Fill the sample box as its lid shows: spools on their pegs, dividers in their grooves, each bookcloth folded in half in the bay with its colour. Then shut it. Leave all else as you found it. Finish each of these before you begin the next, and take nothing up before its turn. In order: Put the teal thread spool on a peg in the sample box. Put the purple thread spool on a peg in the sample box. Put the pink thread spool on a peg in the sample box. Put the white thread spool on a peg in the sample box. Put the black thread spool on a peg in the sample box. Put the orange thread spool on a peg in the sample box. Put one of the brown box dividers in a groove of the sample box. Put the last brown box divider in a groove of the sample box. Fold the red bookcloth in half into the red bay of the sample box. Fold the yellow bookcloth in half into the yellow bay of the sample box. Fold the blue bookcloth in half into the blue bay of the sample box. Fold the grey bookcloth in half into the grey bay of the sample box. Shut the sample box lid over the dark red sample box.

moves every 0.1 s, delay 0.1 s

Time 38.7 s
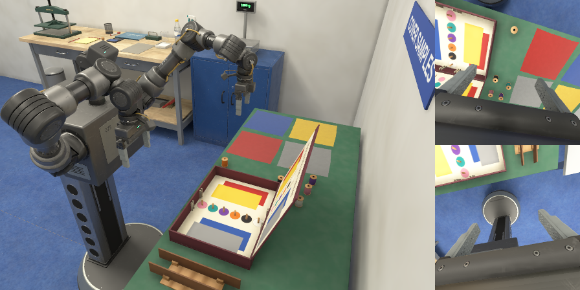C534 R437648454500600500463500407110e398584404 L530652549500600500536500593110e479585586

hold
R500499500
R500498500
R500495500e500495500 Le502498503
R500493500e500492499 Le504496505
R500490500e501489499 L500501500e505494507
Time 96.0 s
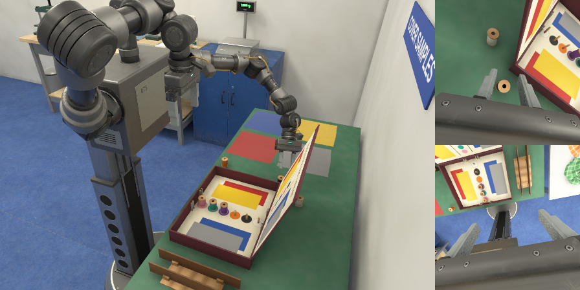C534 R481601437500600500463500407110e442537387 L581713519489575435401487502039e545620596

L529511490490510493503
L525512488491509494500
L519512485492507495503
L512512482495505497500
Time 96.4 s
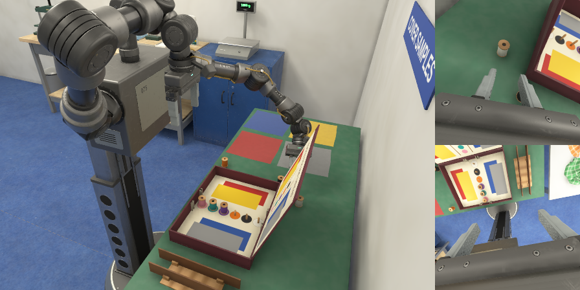C534 R481601437500600500463500407110e442537387 L592718515485567427402497518045e547630584

L507512479497503498503
L503512477
L500513477
L498512479
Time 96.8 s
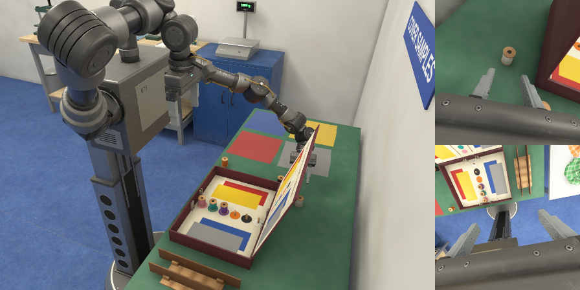C534 R481601437500600500463500407110e442537387 L594723506483564425402500522048e546640571

L498509483
L499506489
L500504493500500499503
hold
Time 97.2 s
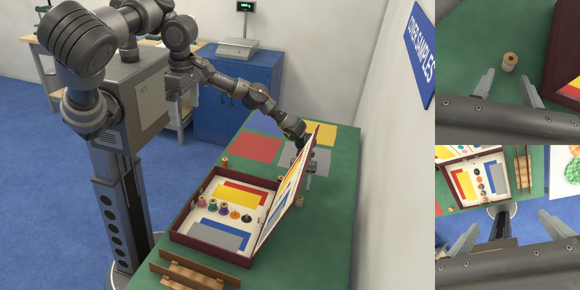C534 R481601437500600500463500407110e442537387 L594726500483564425402500521048e544644563

hold
L500500500
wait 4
L499501498
L498502494500499501500
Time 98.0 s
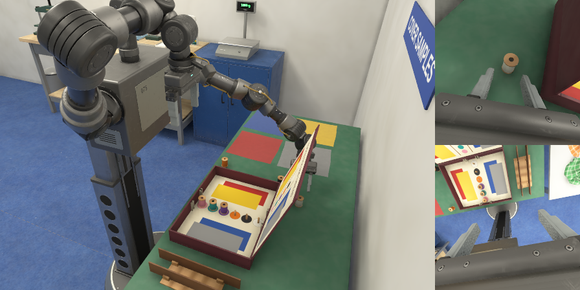C534 R481601437500600500463500407110e442537387 L594726499484564425402501522051e544645562

L496505488
L495507484500500500497
L494508481500500500500
L494506482500500500492
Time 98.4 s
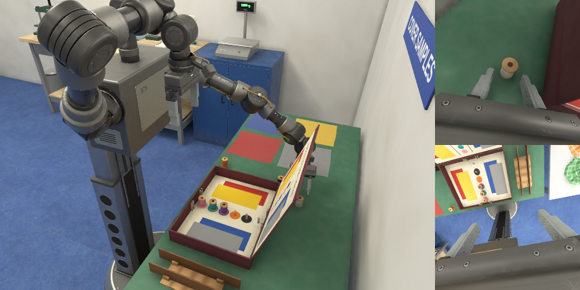C534 R481601437500600500463500407110e442537387 L592729495484564425402500521049e543647559

L495505485
L496504489500500500492
L497503493
L499501497
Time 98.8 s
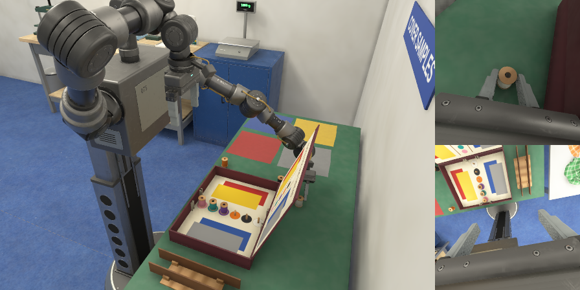C534 R481601437500600500463500407110e442537387 L590731489484564425402500521035e541649554

hold
hold
L500500499500500500492
hold
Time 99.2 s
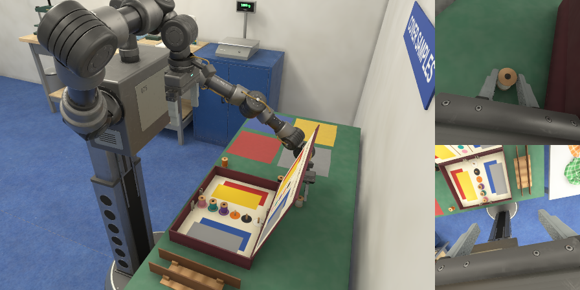C534 R481601437500600500463500407110e442537387 L590731489484564425402500521031e541649553

L500500500500500500492
hold
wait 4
L500499501
L501498502
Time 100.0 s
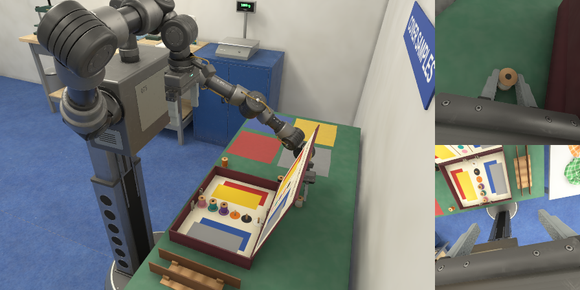C534 R481601437500600500463500407110e442537387 L590731488484564425402500521031e541650553

L502496505
L502495508
L503493513
L504492517
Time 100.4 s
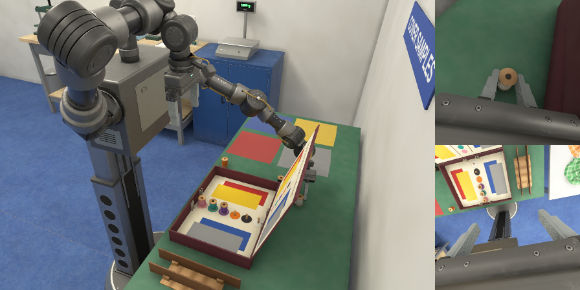C534 R481601437500600500463500407110e442537387 L591730490484564425402500521031e542648555

L506491522
L506490524
L505490526
L505489526
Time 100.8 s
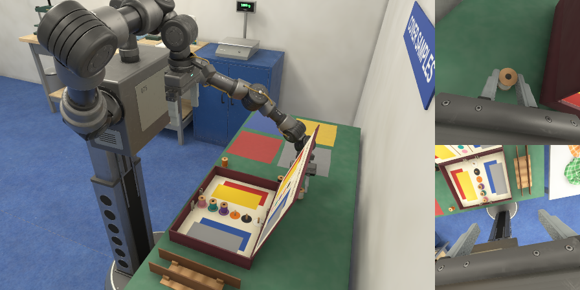C534 R481601437500600500463500407110e442537387 L593726498484564425402500521031e544644563

L503488526
L500487525500499500500
L494485524500496500500
L487483521500493500500
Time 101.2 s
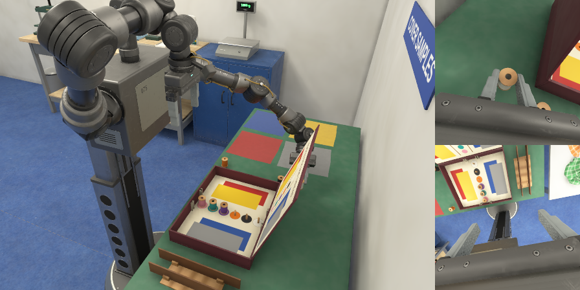C534 R481601437500600500463500407110e442537387 L594722508484564425402500520031e546639573

L477481516500491500500
L469481511500489500500
L464483504500486500500
L461485498499485500500
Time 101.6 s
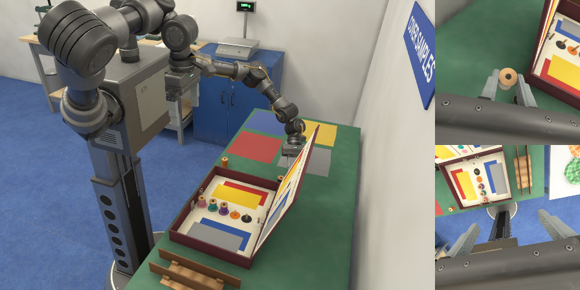C534 R481601437500600500463500407110e442537387 L586715515494565424400500508031e544628594

L459489492499484501500
L459493489500483501500
L461496486500483500500
L464497483500483500500
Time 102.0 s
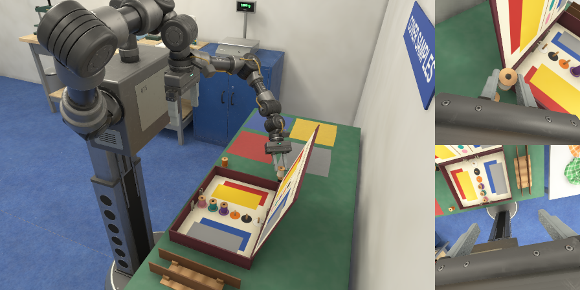C534 R481601437500600500463500407110e442537387 L571710513511565424401500485031e538626609

L470498479499483500500
L475498475500482500500
L482499471500482500500
L486500467500482500500
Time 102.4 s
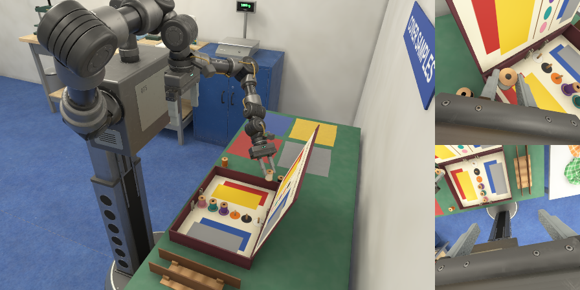C534 R481601437500600500463500407110e442537387 L558709505529564429407500462031e537632609

L489502465500482500500e511521459
L490501464500482500500
L490501464500482499500
L490501464500482499500
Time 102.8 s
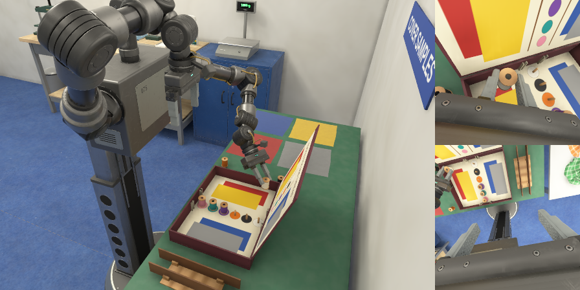C534 R481601437500600500463500407110e442537387 L554710492545564438420499441031e541640594

L490501465500482500500
L490500465500482500500
L490501466501482500500
L489502467501483500500
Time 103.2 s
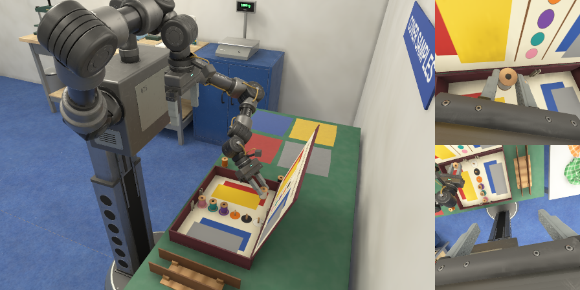C534 R481601437500600500463500407110e442537387 L550710477559564451436499423031e540651575

L490504472500485500500
L492506477500488499500
L495509484500491499500
L496512489500494500500
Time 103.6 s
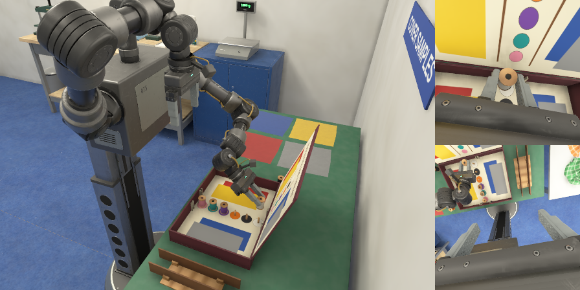C534 R481601437500600500463500407110e442537387 L546712466568564465454500411031e533663557

L498513495
L500512498
L500509500
L500505500
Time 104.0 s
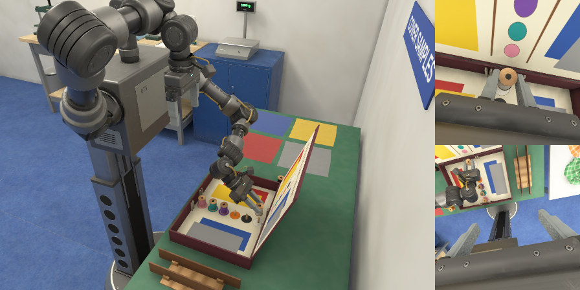C534 R481601437500600500463500407110e442537387 L545717463570564469459500409031e532663551

hold
L500500500
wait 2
L500501500
L500503500
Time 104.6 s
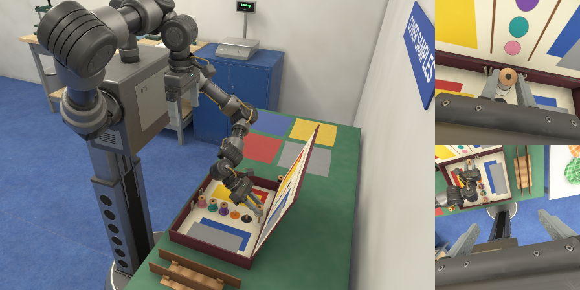C534 R481601437500600500463500407110e442537387 L545718463570564468459500409031e532663551

L501504500
L501505500
L501505500
L501506501
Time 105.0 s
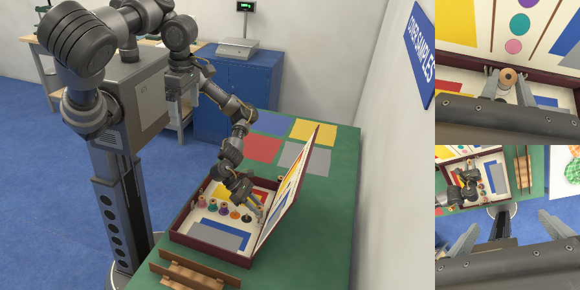C534 R481601437500600500463500407110e442537387 L545719463570564468459500409031e532663550

L500506501
L500506500
L499506500
L500506500
